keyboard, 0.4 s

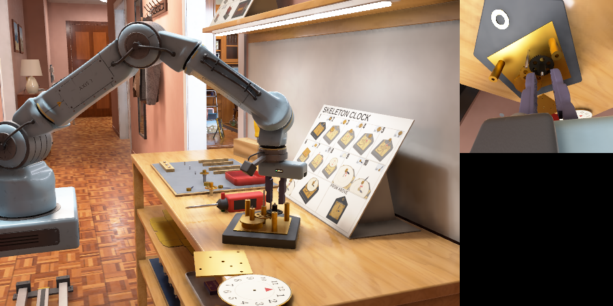R 97 303 1052, 0 100 0, 89 0 -45, 19. Base. Camera 387, 0 19 98, 100 0 0

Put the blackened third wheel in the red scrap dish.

> d1 f13 s1
